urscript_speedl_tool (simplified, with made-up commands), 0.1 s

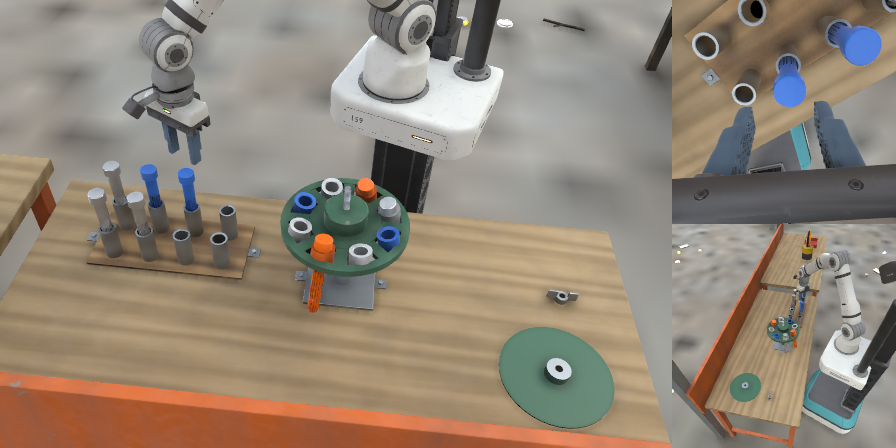R -254 763 916, 0 100 0, -83 0 55, 45. Base. Camera 992, 3 72 69, 100 -4 0

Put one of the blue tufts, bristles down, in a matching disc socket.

speedl(in_tool([0.000, 0.000, 0.000, 0.00, 0.00, 0.00]), a=5)
rq_move(151)
set_base([0.000, 0.000, 0.00])
